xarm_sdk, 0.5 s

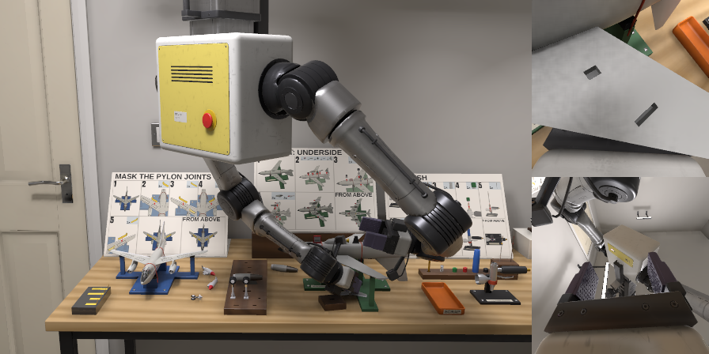R 290 -225 222, -68 70 21, -73 -67 -14, 78. L 344 -143 32, 82 -4 -58, 2 -100 9, 26. Base. Camera -791 -967 643, 68 70 -21, 72 -69 0
right.set_servo_cartesian([290.3, -224.6, 222.3, -33.4, 75.2, 100.3])
right.set_gripper_position(706)
left.set_servo_cartesian([343.7, -143.0, 31.7, 171.3, -54.2, 8.1])
left.set_gripper_position(239)
base.move(0.0, 0.0, 0.0)

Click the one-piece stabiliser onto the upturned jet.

left.set_servo_cartesian([343.4, -142.4, 30.6, 171.3, -54.2, 8.1])
left.set_gripper_position(209)
base.move(0.0, -0.1, 0.0)
